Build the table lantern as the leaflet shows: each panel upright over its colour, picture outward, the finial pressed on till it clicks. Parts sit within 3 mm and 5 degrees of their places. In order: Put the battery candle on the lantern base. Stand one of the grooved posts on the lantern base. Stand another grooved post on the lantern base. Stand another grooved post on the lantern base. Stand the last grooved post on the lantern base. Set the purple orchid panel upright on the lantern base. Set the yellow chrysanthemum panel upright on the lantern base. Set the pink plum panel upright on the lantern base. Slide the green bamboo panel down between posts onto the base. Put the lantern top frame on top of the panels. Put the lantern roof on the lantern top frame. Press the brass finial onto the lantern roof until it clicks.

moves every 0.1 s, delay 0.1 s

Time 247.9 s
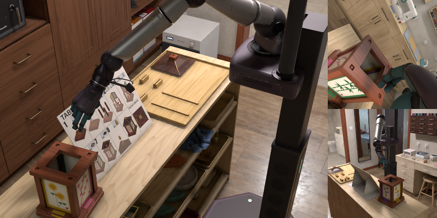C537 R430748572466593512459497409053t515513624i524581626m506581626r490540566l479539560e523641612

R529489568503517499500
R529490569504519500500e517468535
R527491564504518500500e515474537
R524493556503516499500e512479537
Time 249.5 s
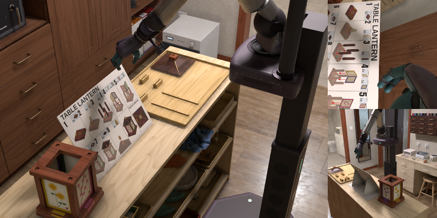C537 R461740655489590542407507463053t515513624i524581626m506581626r490540566l479539560e538620622

R528503570503518500500e490507505
R528506570503518501500
R527509569503517501500
R527512569503517501500
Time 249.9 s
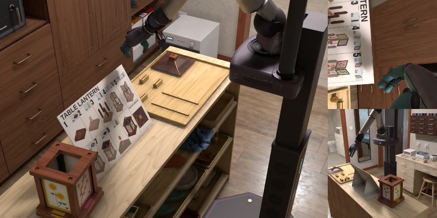C537 R469741678498589546402507483053t515513624i524581626m506581626r490540566l479539560e534623624

R527516568503517500500
R527519568503517500500
R526522566503517501500e470533516
R525524566503516501500e469538518
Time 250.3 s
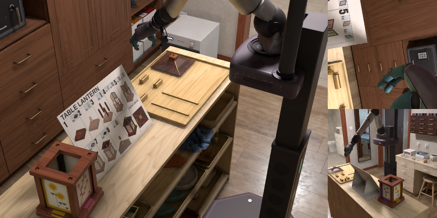C537 R477746698506587548400507499053t515513624i524581626m506581626r490540566l479539560e528628628

R525528565503516501500e468542521
R525530564503516501500e470545525
R525532563503516502500e473547528
R525534562504516502500e476549531
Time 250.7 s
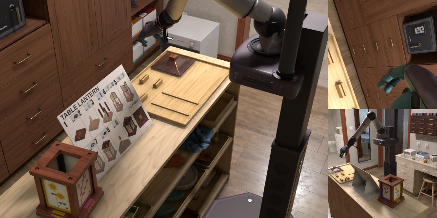C537 R485756722515586549402506520053t515513624i524581626m506581626r490540566l479539560e516644638

R525534562504516502500e480550533
R525535562503515502500e484550537
R525536561503514502500
R524536561503512502500
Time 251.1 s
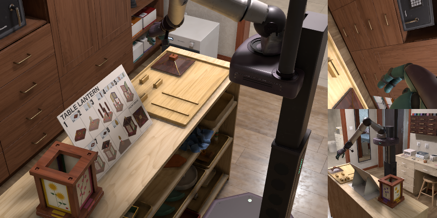C537 R493767742522585549407503537053t515513624i524581626m506581626r490540566l479539560e511660649

R524537560503510501500
R524537559502507501500
R523536554501504501500
R520534546501502501500
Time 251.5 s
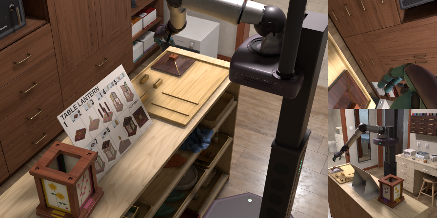C537 R500779761527584548412501547053t515513624i524581626m506581626r490540566l479539560e511675665

R515531534
R510527521
R506518511
hold
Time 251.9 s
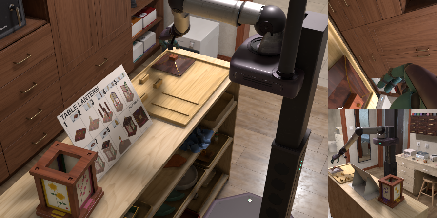C537 R505789772527584548413500548053t515513624i524581626m506581626r490540566l479539560e513683673

hold
hold
hold
hold
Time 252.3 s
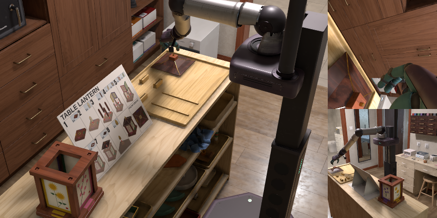C537 R505791773527583548412500548053t515513624i524581626m506581626r490540566l479539560e514685674

hold
R500499498
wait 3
R501502500
R502511504
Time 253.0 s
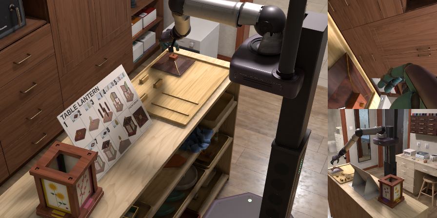C537 R505791773527583548412500548053t515513624i524581626m506581626r490540566l479539560e514685673

R504522508
R506532512e508534513
R507536513e510537514
R507534511e510536512
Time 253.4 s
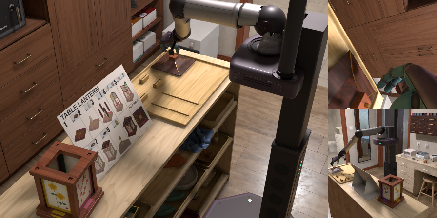C537 R506798776527583548413500548053t515513624i524581626m506581626r490540566l479539560e516694677

R506528509e509530508
R505517505e506520505
Re503511502
hold
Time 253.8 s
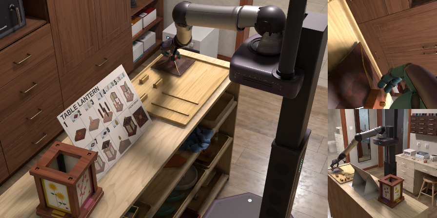C537 R507807778527584548413500548053t515513624i524581626m506581626r490540566l479539560e518701679

R501500500
hold
hold
Rt500505500i500495500m500495500
hold
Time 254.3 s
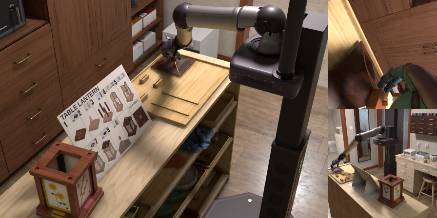C537 R507807779527584548412500548053t515513624i524581626m506581626r490540566l479539560e518702679

Rt500505500i500494500m500495500
Rt500504500i500494500m500495500
Rt500504500i500493500m500494500
Rt500504500i500493500m500494500
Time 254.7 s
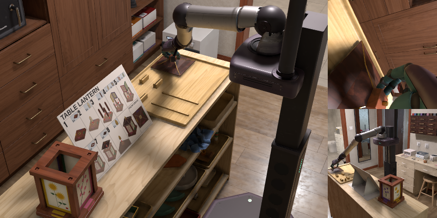C537 R507807779527583548412500548039t515519625i524572626m506574626r490540566l479539560e518702679

Rt500504500i500498500m500494500
R501500499t500505500m500494500
Rt500507498i499494498m500496498r500500499
Rt502521494i498486496m500490495r500500497l500500498
Rt503533488i498480494m499484493
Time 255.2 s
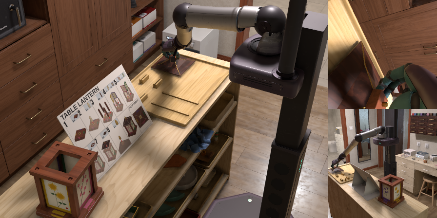C537 R507807779527583548412500548032t515522624i524569625m506569626r490540566l479539560e518702679

Rt504536487i498480494m499483493r500500497l501500497
R501495500r500500497
R501488500i497480494r500500497l501501498
R501480500r500500497l500500498
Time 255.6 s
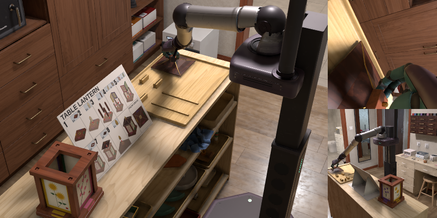C537 R507807779527584548413500548030t515523624i524568625m506568625r490540562l479539557e518702679

R500472500r500500497l500500498
R500474499
R500482499r500501497l500501498
hold
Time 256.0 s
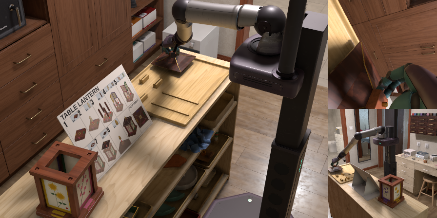C537 R508800779527583548412500548030t515523624i524568626m506568625r490540559l479540554e517694679

hold
Rr499501499l500501498
hold
R500497498
R497490490r500501499
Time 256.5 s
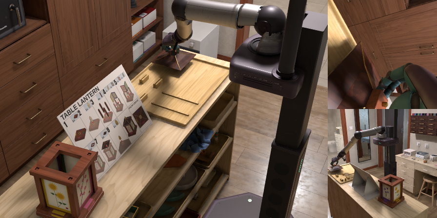C537 R507799779527584548412500548030t515523624i524568626m506568625r490542557l478541551e517693679

R493482480
R488471468500498500500
R485464460500497500500e483466463
R483457453500495500500e483462456
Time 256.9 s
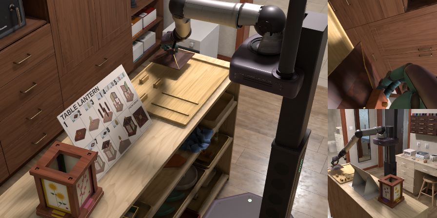C537 R504791771526583549412500547030t515523624i524568626m506568625r490542556l478541551e513686671

R482454450500494500500e486458453
R481453448500492500500
R481453447499490499500
R481453447499488499500
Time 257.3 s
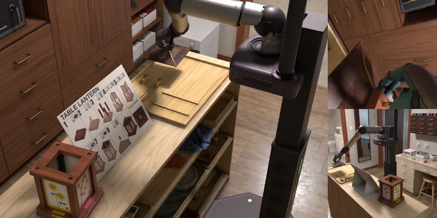C537 R499779756522583551409499541030t515523624i524568626m506568625r490542556l478541551e509676659

R481452447499486499500
R482452447500486500500
R482452447500485500500
R482452447499485500500e518450463
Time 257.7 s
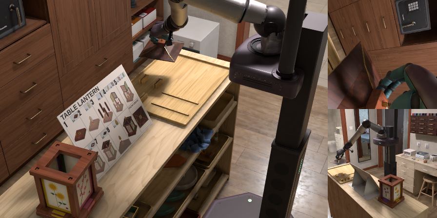C537 R492763739515583553404500527030t515523624i524568626m506568625r490542556l478541551e510659646

R481452448499485500500e523449466
R481453448499485500500
R481454447500485499500
R481455446500485499500
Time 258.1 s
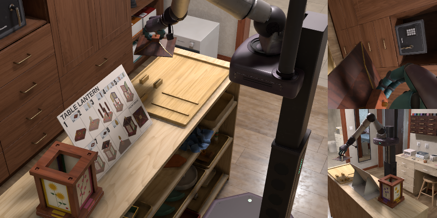C537 R485748722506584555401500510030t515523624i524568626m506568625r490542556l478541551e517643634

R480457445500485500500
R480460443499486500500
R479464441499486500500e540464480
R478468439499485500500
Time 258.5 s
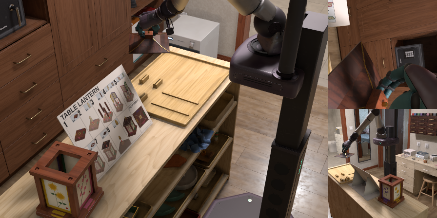C537 R478735704497584555400501494030t515523624i524568626m506568625r490542556l478541551e529628625

R478472438500485500500
R477476436500485500500
R477480436500485500500
R476485434499485500500
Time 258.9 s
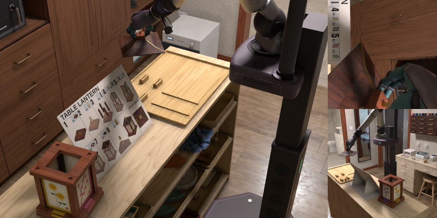C537 R469726681487584553403501475030t515523624i524568626m506568625r490542556l478541551e544617619

R476489434499486500500e516492489
R475493434499486500500
R475495433499485500500
R475497433499485500500
